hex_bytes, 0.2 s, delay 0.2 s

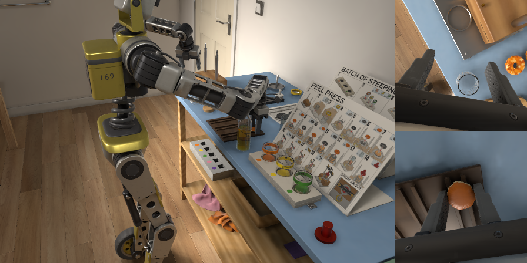R 246 696 1253, 0 100 0, 33 0 -94, 36. L -33 546 1625, 13 91 39, 95 0 -30, 72. Base. Camera 716, 0 49 87, 100 0 0

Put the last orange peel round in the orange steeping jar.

7DE88B6D37FF8027E1B08800800800800800800582800800800
